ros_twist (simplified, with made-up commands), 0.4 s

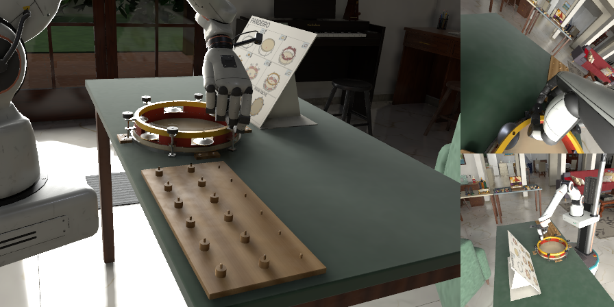R 638 116 54, -1 1 -100, -40 -91 0, 15, tips 23 41 155, 25 91 156, 9 63 99, -14 57 89, -31 56 80. Base. Camera -70 -664 426, 62 69 -38, 76 -65 6

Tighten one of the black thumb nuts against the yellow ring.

twist: {linear: {x: -0.001, y: -0.003, z: -0.001}, angular: {x: 0.01, y: 0.00, z: 1.39}}
gripper: {position: 0.014}
thumb: {thumb_x: 0.000, thumb_y: 0.000, thumb_z: 0.000}
index: {index_x: 0.000, index_y: 0.000, index_z: 0.000}
middle: {middle_x: 0.000, middle_y: 0.000, middle_z: 0.004}
ring: {ring_x: 0.000, ring_y: -0.001, ring_z: 0.004}
little: {little_x: 0.002, little_y: 0.000, little_z: 0.006}
cmd_vel: {linear: {x: 0.000, y: 0.000}, angular: {z: 0.000}}
